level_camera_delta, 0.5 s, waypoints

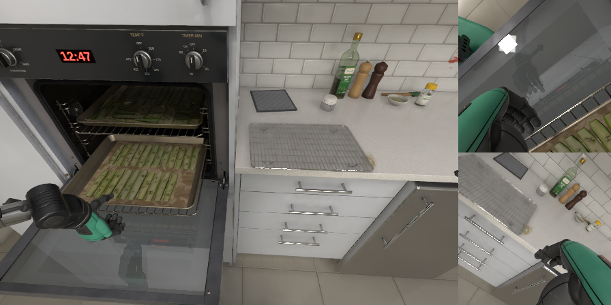R 483 326 245, 0 100 0, 6 0 100, 96, tips 15 -12 123, 21 104 125, 4 106 125, -13 107 122, -28 104 102. L -337 523 335, 6 53 85, 3 -85 53, 44, tips 11 -3 124, 19 -63 123, 3 -61 125, -13 -68 122, -28 -80 110. Camera 1427, 0 67 74, 100 0 0

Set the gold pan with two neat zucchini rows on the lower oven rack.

R500500500t500500500i500501500m500500500r500500500 L496458429500500500505t500500499i501496502m501494500r500500500l500499500
